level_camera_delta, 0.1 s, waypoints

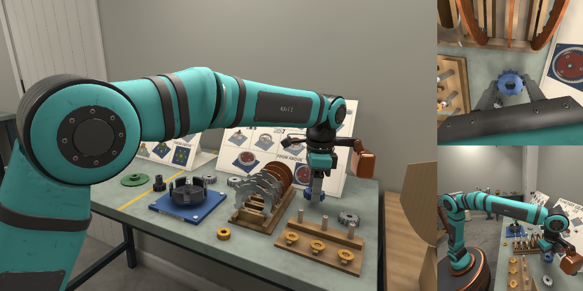R 258 362 661, 0 100 0, 20 0 98, 55. Camera 406, 0 32 95, 100 1 0

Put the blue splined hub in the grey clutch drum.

R475397478500513500488
